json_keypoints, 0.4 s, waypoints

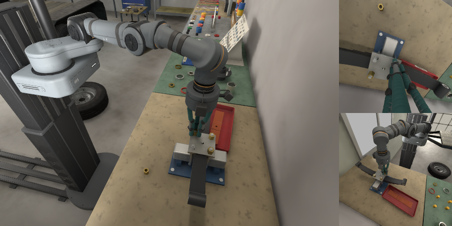R 641 -79 163, -1 0 -100, -89 46 1, 18. Base. Camera 633 -539 669, -14 72 -68, 98 21 2
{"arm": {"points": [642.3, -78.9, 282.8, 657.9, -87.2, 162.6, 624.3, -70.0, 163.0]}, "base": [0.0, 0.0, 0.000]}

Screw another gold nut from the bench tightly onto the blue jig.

{"arm": {"points": [641.9, -79.3, 281.8, 645.3, -94.9, 161.7, 637.0, -62.3, 162.0]}}
